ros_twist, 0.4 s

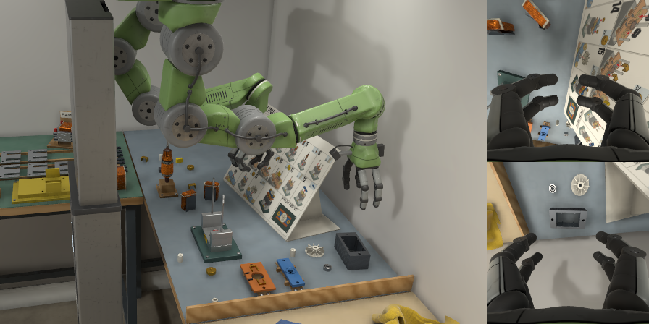R 556 -179 1003, 9 -1 -100, 7 100 0, 91, tips 18 -56 147, 18 51 147, -18 52 147, -18 -53 147. L 355 139 940, 0 0 -100, 95 30 0, 28, tips 18 22 130, 18 -22 131, -18 -22 131, -18 22 131. Base. Camera -195 -1389 1703, 30 86 -42, 95 -30 7

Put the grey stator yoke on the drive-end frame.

right_twist: {linear: {x: -0.002, y: 0.001, z: -0.078}, angular: {x: -0.06, y: 0.10, z: 1.48}}
right_gripper: {position: 0.073}
right_thumb: {thumb_x: 0.000, thumb_y: 0.027, thumb_z: 0.000}
right_index: {index_x: 0.000, index_y: -0.007, index_z: 0.000}
right_middle: {middle_x: 0.000, middle_y: -0.007, middle_z: 0.000}
right_ring: {ring_x: 0.000, ring_y: 0.011, ring_z: 0.000}
left_twist: {linear: {x: 0.000, y: 0.000, z: 0.000}, angular: {x: 0.00, y: 0.00, z: 0.00}}
left_gripper: {position: 0.028}
left_thumb: {thumb_x: 0.000, thumb_y: 0.000, thumb_z: 0.000}
left_index: {index_x: 0.000, index_y: 0.000, index_z: 0.000}
left_middle: {middle_x: 0.000, middle_y: 0.000, middle_z: 0.000}
left_ring: {ring_x: 0.000, ring_y: 0.000, ring_z: 0.000}
cmd_vel: {linear: {x: 0.000, y: 0.000}, angular: {z: 0.000}}
